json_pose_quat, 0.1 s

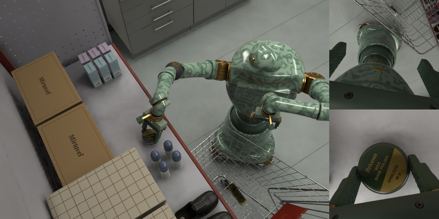R 594 -489 1237, 37 -21 -90, -49 -87 0, 71. L 360 24 1111, 0 0 -100, 0 -100 0, 110. Camera 1187 -157 2608, -47 -19 -86, -24 97 -8
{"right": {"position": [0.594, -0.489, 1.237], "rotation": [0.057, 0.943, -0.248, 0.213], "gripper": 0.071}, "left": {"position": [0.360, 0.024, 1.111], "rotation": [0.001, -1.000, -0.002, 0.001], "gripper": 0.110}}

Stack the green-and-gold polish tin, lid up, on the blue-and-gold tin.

{"right": {"position": [0.594, -0.489, 1.234], "rotation": [0.057, 0.944, -0.247, 0.212], "gripper": 0.086}, "left": {"position": [0.361, 0.024, 1.111]}}
